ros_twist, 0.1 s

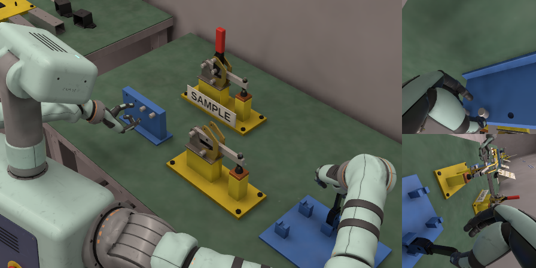R 516 -420 170, 46 -10 -88, 21 98 0, 38, tips 13 14 104, 18 65 105, 4 64 105. L 551 189 95, 99 -16 -7, 15 60 79, 19, tips 12 -17 105, 13 -62 105, 5 -36 62. Base. Camera -344 -616 1034, 64 41 -65, 55 -84 1

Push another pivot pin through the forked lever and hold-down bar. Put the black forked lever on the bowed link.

right_twist: {linear: {x: 0.051, y: -0.010, z: -0.090}, angular: {x: 0.00, y: 0.00, z: 0.00}}
right_gripper: {position: 0.029}
right_thumb: {thumb_x: 0.000, thumb_y: 0.010, thumb_z: 0.000}
right_index: {index_x: 0.000, index_y: -0.012, index_z: 0.000}
right_middle: {middle_x: 0.000, middle_y: -0.010, middle_z: 0.000}
left_twist: {linear: {x: 0.062, y: -0.015, z: -0.003}, angular: {x: 0.00, y: 0.00, z: 0.00}}
left_gripper: {position: 0.011}
left_thumb: {thumb_x: 0.000, thumb_y: -0.015, thumb_z: 0.000}
left_index: {index_x: 0.000, index_y: 0.012, index_z: 0.000}
left_middle: {middle_x: 0.000, middle_y: 0.000, middle_z: 0.000}
cmd_vel: {linear: {x: 0.000, y: 0.000}, angular: {z: 0.00}}
